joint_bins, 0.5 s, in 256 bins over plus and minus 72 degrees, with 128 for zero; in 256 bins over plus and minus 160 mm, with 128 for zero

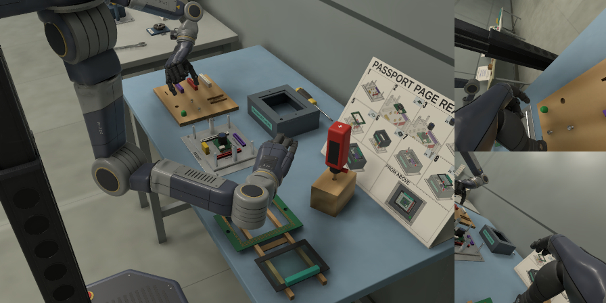R joints 68 10 -16 77 82 -96 -95, 422 -310 148, 48 48 -74, 53 52 67, 96, tips 15 -12 123, 21 106 124, 4 106 125, -13 107 122, -28 104 102. L joints 52 65 -103 55 -67 93 10, 420 257 92, 13 -45 -88, 96 29 -1, 50, tips 15 -2 124, 15 -92 125, 6 -43 75, -10 -40 67, -21 -39 60. Torso joints 753. Base. Camera -24 -1082 845, 32 74 -59, 90 -43 -6

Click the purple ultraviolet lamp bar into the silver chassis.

128 128 128 128 128 128 128 255 128 128 128 128 128 128 128 128 128 128 128 128 128 128 128 164 121 132 138 134 108 143 134 128 128 128 128 128 128 128 128 128 128 128 128 128 128 128 128 128 128 128
